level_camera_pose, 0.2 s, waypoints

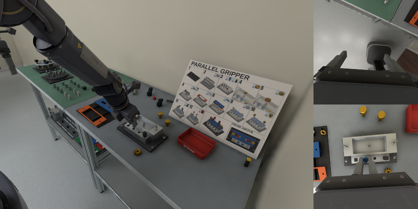R -84 418 519, 26 91 31, 76 1 -64, 14. L -651 264 671, 0 100 0, 91 0 -41, 110. Base. Camera 494, 2 53 85, 100 -4 0
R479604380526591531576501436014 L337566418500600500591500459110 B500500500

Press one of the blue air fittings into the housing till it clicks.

R479604380526591531577500436000
